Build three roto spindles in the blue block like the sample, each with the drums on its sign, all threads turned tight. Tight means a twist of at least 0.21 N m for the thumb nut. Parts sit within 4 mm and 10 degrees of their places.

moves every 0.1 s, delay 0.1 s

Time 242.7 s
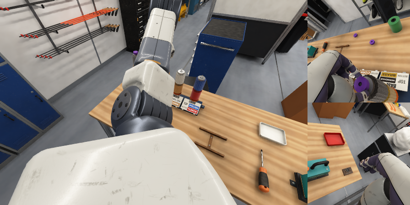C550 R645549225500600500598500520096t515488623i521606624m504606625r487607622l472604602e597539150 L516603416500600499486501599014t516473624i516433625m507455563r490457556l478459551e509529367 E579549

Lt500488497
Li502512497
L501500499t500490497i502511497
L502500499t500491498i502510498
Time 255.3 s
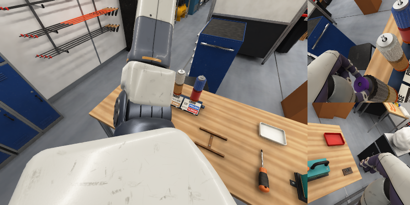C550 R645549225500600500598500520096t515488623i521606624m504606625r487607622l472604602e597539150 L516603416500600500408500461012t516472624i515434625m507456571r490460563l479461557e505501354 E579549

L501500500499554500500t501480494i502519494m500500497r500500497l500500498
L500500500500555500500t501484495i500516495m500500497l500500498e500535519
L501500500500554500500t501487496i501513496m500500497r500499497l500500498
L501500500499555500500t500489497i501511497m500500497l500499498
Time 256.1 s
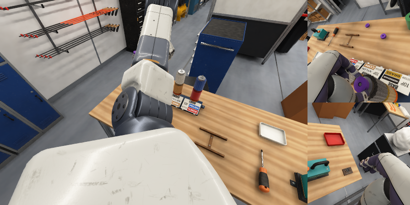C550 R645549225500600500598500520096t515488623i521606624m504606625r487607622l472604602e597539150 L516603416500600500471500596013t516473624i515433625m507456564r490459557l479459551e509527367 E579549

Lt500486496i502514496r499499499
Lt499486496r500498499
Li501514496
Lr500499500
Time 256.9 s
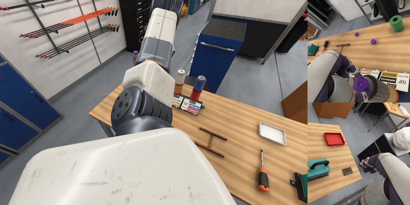C550 R645549225500600500598500520096t515488623i521606624m504606625r487607622l472604602e597539150 L516603416499600500482500598014t516473624i516433625m507455563r490457556l478458551e510529367 E579549

L499500500500460500500i500496500
L499500500501454500500
L500499499501452500500t500502500i500499500m500501504r500502502l500501501e494470489
L500499499500450500500t499502500m500501506r500502506l500502505
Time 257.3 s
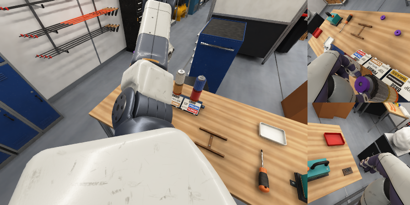C550 R645549225500600500598500520096t515488623i521606624m504606625r487607622l472604602e597539150 L516603416499600500435500576020t516477624i516429625m507455563r490458556l478458551e505522365 E579549

L500499500500450500500i499500500m500500506r500501505l500502504
L500500500501452500500i499499500m499500506r500500504l500500505
L500500500501451500500m499500505r500500502l501501504e509471481
L500500500500451500500m500500502r500500502l501501504
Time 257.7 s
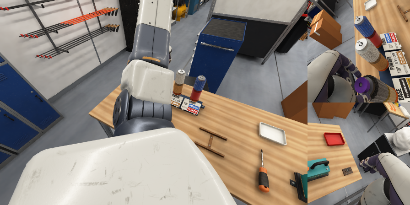C550 R645549225500600500598500520096t515488623i521606624m504606625r487607622l472604602e597539150 L516603416500600500401500512022t515479624i515428625m507456570r490459561l478460555e504508359 E579549

L500500500500451500500m500500502r500500502
L501500500501451500500m500500502r500500502e516477479
L500500500501453501500r500500502l500500501
L500500500500455501500r500500502e514484481
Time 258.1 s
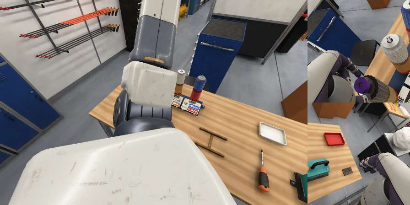C550 R645549225500600500598500520096t515488623i521606624m504606625r487607622l472604602e597539150 L516603416501600499413500450022t515479624i515427625m506456573r490459564l479461559e510498350 E579549

L500500500500466500500e500487487
L500500500500482500500
hold
hold
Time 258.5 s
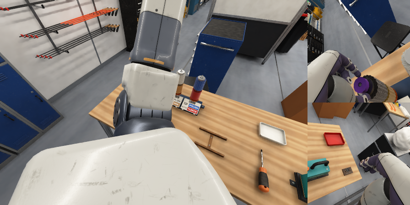C550 R645549225500600500598500520096t515488623i521606624m504606625r487607622l472604602e597539150 L516603416500600500454500411022t515479624i515427625m506457574r490460566l479461560e512493345 E579549

hold
hold
L500500500500502501500t500495500i500504500e492499501
L500500500500505500500i500505500e486499502
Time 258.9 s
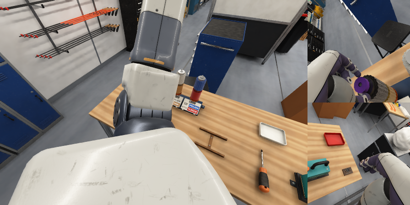C550 R645549225500600500598500520096t515488623i521606624m504606625r487607622l472604602e597539150 L516603416500600500455500411022t515479624i515427625m506457574r490460566l479461560e512493345 E579549

L500500501500510500500e481500504
L499500501500516500500t499500500i500501500
L500500501500526500500t500491498i501509498m500500499r500500499l500500499
L500501500500536500500t502477493i503522493m500500497r500500497l501500497
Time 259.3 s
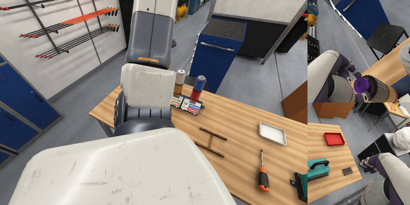C550 R645549225500600500598500520096t515488623i521606624m504606625r487607622l472604602e597539150 L516603416500600500443500418016t515475624i515431625m506457574r490460566l479461560e506493346 E579549

L501501500500543500500t503466486i505533486
L500500500500546500500t503468487i505531487m500500497r500500497e492521519
L500500500499548499500t503469488i505530488m500500497r500500497l501499497
L500500500499548499500t503471489i502529488m500500497e498528520
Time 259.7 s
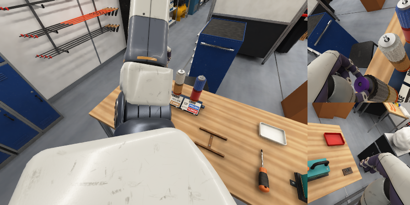C550 R645549225500600500598500520096t515488623i521606624m504606625r487607622l472604602e597539150 L516603416499600500410500456012t515472624i517434625m506456571r490460563l479461557e501499353 E579549

L501500500500547500500t503473490i503526490m500500497r500500497
L501500500500548500500t502478493i502521493m500500497r499500497l500500498
L501500499499548500500t505481494i496519493m500500497l500500498
L500500500500548500500t505483495i502516495m500500497r500499498l500500498e510532515
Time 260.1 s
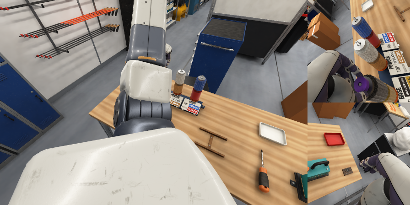C550 R645549225500600500598500520096t515488623i521606624m504606625r487607622l472604602e597539150 L516603416500600500403499525012t513472624i518434625m506456568r491460560l480460554e500511361 E579549

L501500501500548500500t502486497i502512497m500500497r500499498l500499498
L502500500499547500500t500489498i502510498m500499498
L501500500499545500500t498489497r500499499e522525505
L500500500500539500500t498489497m500499499l500499499
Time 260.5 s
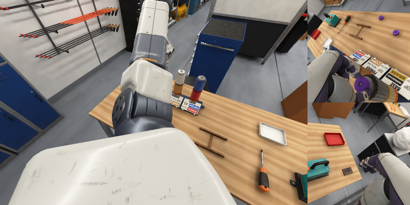C550 R645549225500600500598500520096t515488623i521606624m504606625r487607622l472604602e597539150 L516603416500600500443499582013t518473624i515433625m506456564r490459557l479460552e504524366 E579549

L501500499500524500500t498491497i501510497r500498499
L501500499499509500500i501511497
Lt499488497i501512497
Lt500482495i503516495
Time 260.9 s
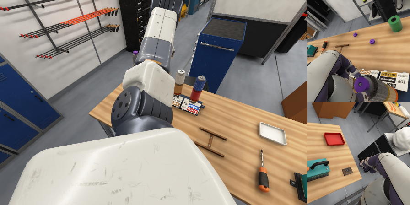C550 R645549225500600500598500520096t515488623i521606624m504606625r487607622l472604602e597539150 L516603416499600500485500599014t517473624i515433625m506455563r490458556l478459551e510529367 E579549

L501500500500499499500t500484496i502515496
L501500500501495500500t500495499i501505499
L501500500501488500500t500502500i499499500
L501500500500476500500t501504500i500497500
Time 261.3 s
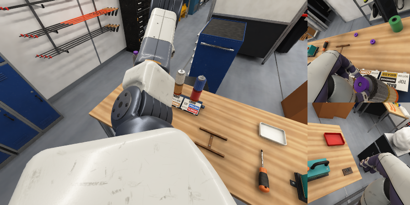C550 R645549225500600500598500520096t515488623i521606624m504606625r487607622l472604602e597539150 L516603416500600500483500599014t516473624i515433625m506455563r490457556l478459551e510528367 E579549

L500500500500464500500t501504500i500497500
L499500500500456500500i500497500e489479495
L499500500500452500500m500500501r500501501l500500501
L500499500500451500500t499501500m500501505r500502504l500501503
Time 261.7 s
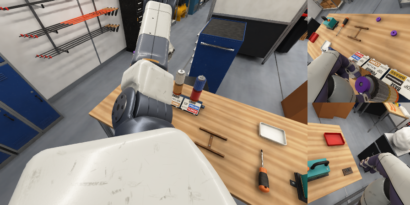C550 R645549225500600500598500520096t515488623i521606624m504606625r487607622l472604602e597539150 L516603416500600500440500580020t517477624i515429625m506455563r490457556l478459551e506523365 E579549

L500499499500451500500i500499500m500501506l501503504
L500499500501451500500m500500506r500501507l501502505e504469483
L500500500501451500500t499501500m500500506r500501505l500501503
L500500500501451500500m500500505r500501504l500500502
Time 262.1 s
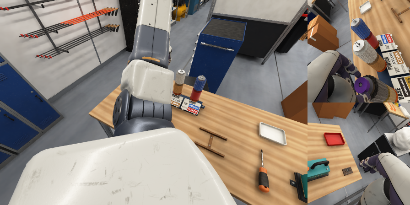C550 R645549225500600500598500520096t515488623i521606624m504606625r487607622l472604602e597539150 L516603416500600499402500519021t516478624i515428625m506456568r490459560l479461555e505510360 E579549

L500500500500452500500m500501504l500500502e512474480
L500500500500452500500m500500502r500500502
L500500500500452501500
L500500500500453501500l500500502e518483480
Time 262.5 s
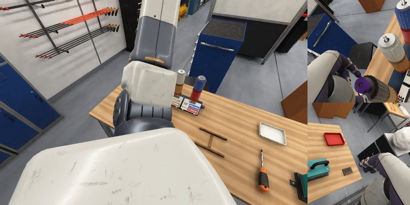C550 R645549225500600500598500520096t515488623i521606624m504606625r487607622l472604602e597539150 L516603416500600499414500449022t515479624i515427625m506457573r491460565l478461558e509499352 E579549

L500500500501460501500m500500501e507485484
L500501500501476501500
L500500500500491500500
Le497499499
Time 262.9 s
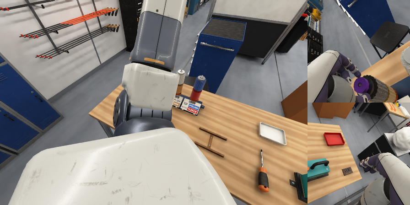C550 R645549225500600500598500520096t515488623i521606624m504606625r487607622l472604602e597539150 L516603416500600500454500411022t515479624i515427625m506457574r491460566l478461559e512493345 E579549

hold
hold
L500500500500502500500t499496500i500505500e495499501
L500500500500505500500e488499503
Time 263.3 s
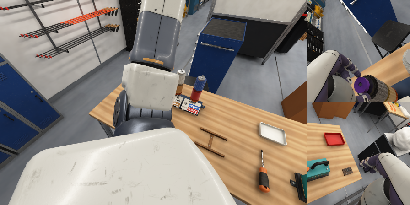C550 R645549225500600500598500520096t515488623i521606624m504606625r487607622l472604602e597539150 L516603416500600500455500411022t515479624i515427625m506457574r491460566l478461560e512493345 E579549

L500500500500510500500t500496500e482500504
L500501501500516500500t500496500i500503500
L500501501500526500500t501490498i502511498m500500499l501500499
L500500500500536500500t502476493i504525492m500500497r500500497l501500497
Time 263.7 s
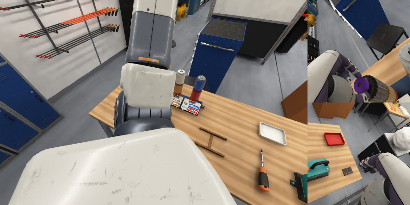C550 R645549225500600500598500520096t515488623i521606624m504606625r487607622l472604602e597539150 L516603416500600500443500418016t515475624i515431625m506457574r491460566l478461560e506493347 E579549

L500500500500543500500t503466486i506534485
L500500501500547500500t502470489i504529488m500500497
L500500500500548500500t502473491i504526490m500500497r500500497l501500497e493525520
L500500500500548500500t502476492i500523491m500500497e500528520
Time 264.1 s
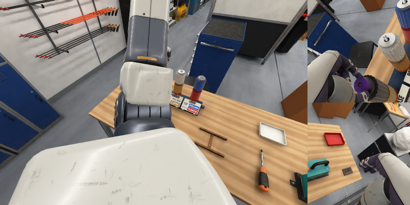C550 R645549225500600500598500520096t515488623i521606624m504606625r487607622l472604602e597539150 L516603416499600500410500456013t516473624i516434625m507457572r491460563l479461557e501500353 E579549

L501500500499548500500t508478493m500500497r499500497
L501500500499547500500t508481494i501518494m500500497r499500497l500500498
L500500500499548499500t504485496i502513496m500500497l500500498e501532517
L500500501500548499500t500489498i501509498m500500497r500499497l500499498e509532515
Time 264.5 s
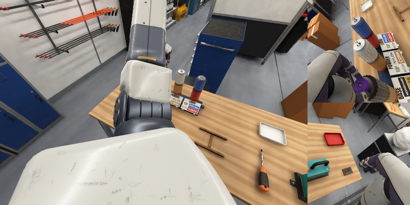C550 R645549225500600500598500520096t515488623i521606624m504606625r487607622l472604602e597539150 L516603416499600500406499534013t517474624i515435625m507457567r490460560l479461554e500512361 E579549

L500500500500548500500t498491498i501508498m500500497
L501500500500548500500t498491498i502510498m500499498l500499499e515529510
L501500500499544500500t498491498r500499499l500499499e523525505
L501500500499538500500m500499499r500499499
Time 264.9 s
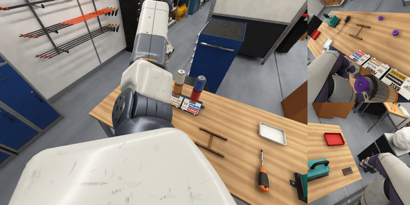C550 R645549225500600500598500520096t515488623i521606624m504606625r487607622l472604602e597539150 L516603416500600500451500587014t517473624i515433625m507457564r490459557l479460552e505524366 E579549

L501500500500524500500m500499499l500499499
hold
L500500500500501500500t498491498r499498499
hold
